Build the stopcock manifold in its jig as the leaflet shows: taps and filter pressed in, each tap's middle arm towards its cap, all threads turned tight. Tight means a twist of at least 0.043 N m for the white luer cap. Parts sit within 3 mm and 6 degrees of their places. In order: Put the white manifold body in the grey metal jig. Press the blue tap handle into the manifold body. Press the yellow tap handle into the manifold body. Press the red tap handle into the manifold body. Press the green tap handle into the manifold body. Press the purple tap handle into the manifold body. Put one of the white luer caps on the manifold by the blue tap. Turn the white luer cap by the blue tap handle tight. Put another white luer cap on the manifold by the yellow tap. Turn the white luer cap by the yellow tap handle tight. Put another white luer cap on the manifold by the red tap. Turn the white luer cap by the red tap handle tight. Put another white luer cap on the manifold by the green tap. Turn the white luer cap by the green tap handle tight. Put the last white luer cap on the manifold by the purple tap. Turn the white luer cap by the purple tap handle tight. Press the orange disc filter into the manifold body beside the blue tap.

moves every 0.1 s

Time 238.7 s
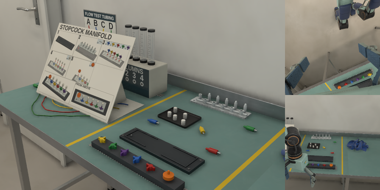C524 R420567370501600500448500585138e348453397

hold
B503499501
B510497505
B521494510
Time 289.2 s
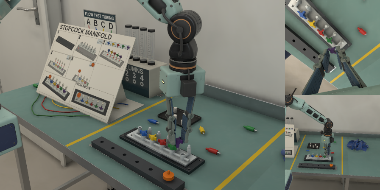C524 R520606433499600500598501520021e451484454

R515512499500526499500
R505509499500514499500
hold
hold
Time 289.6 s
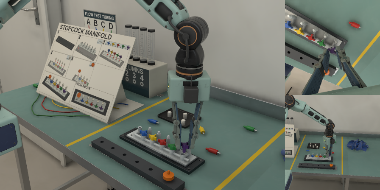C524 R522609433500600500600500502021e454490456

hold
hold
R498506499
R497511499
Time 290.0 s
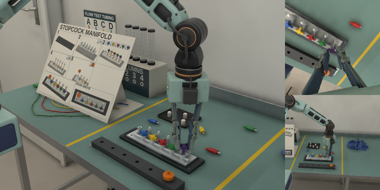C524 R522611432499600500600501502021e454490456

R498513499
R500512499499500499500
R500507500
R500503500
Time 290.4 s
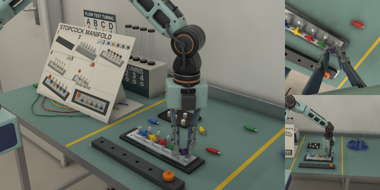C524 R521614432500600500600500502021e455491457

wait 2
R500506500
R500509500
R500512500
R500514500
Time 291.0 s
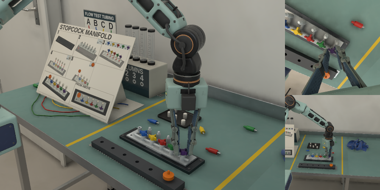C524 R521614432501600500600499502021e456492457

R500514500
R500514500
R500514500499500501500
hold
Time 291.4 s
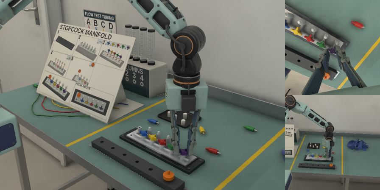C524 R521615432500600501600499503021e456492456

hold
R500507500
R500502500
R500501500
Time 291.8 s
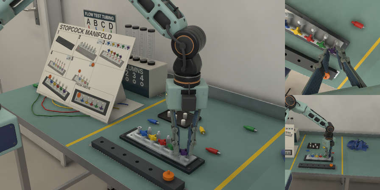C524 R521614432500600500600500503021e456491456

R500501499499500500511
hold
R500500500
hold
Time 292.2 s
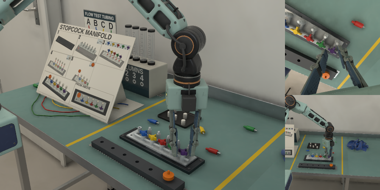C524 R521615432500600500600500503032e456492457

hold
hold
R500491500
R500482502500497500500
R502480512500484500500
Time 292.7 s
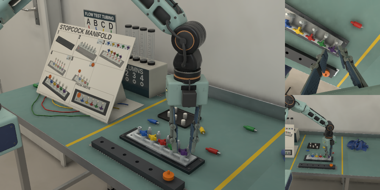C524 R521611432500600500600500504032e454489456

R503485524500469501497
R504492534500457501497
R505498536500452500500
R505500538501450500500
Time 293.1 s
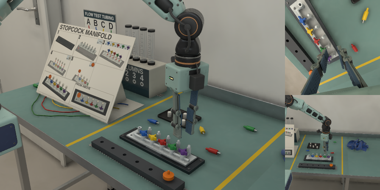C524 R523607445500600499581500559029e452487456

R505501537501450500500
R505500538501449500500e502503503
R505500538500449500500
R505501539500449500497
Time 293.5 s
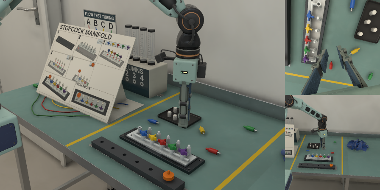C524 R525606462500600500518500598029e452488457

R505501538501450500500
R505500538501449501500
R505501537500450500500
R504504535501451500500
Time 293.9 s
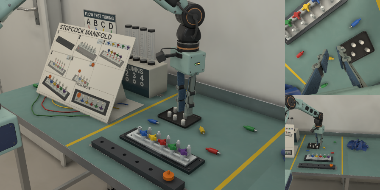C524 R528607479500600500445500583026e455491457

R503507527501456500500
R503510516501466500500
R501513508500476500500
R500509502500488500500
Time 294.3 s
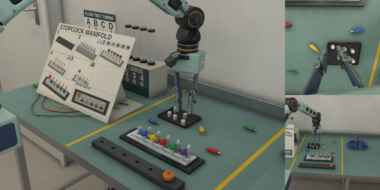C524 R529611486500600500411500545026e459496457

hold
hold
R500500500
hold
hold
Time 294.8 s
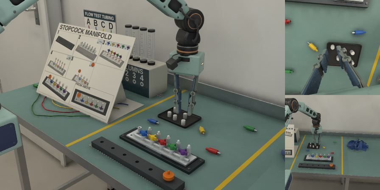C524 R528612487500600500409500542026e459496457

R500509500
R499518499
R500521499
R500518500
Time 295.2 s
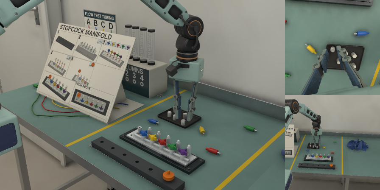C524 R528618486500600500409500542026e461499458

R500510500
R500503500
hold
R500500500500500500474
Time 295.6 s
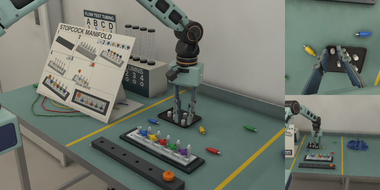C524 R528620486500600500409500542026e462501458

hold
hold
hold
hold
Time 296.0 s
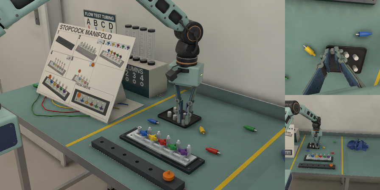C524 R528620486500600500409500542012e462501458

hold
hold
hold
R500489500
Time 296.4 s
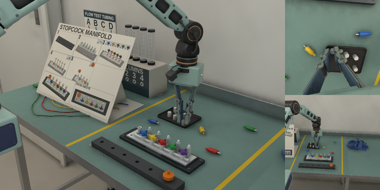C524 R528620486500600500409500542012e462501458

R500478500500499500500
R498468499500496500500
R495467496500489500500
R489476490500472500500
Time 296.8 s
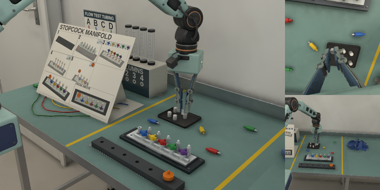C524 R527608486500600500406500535012e458493455

R483488484500455501500e492478482
R480496482500448501500
R478498482500446501500
R477499482500444501500
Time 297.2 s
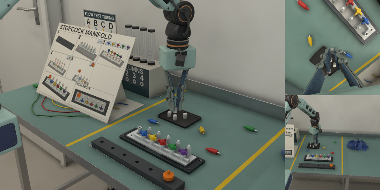C524 R519605478500600500407500463012e455484446

R478499482500444501500
R479499482501446501500
R479498482501445501500
R478498481500444501500
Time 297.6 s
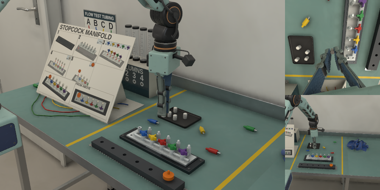C524 R510605470500600500464500407012e453477435

R478499482500445500500
R480501483500448501500
R483503485500451501500e503498470
R489507491500460501500e511506469
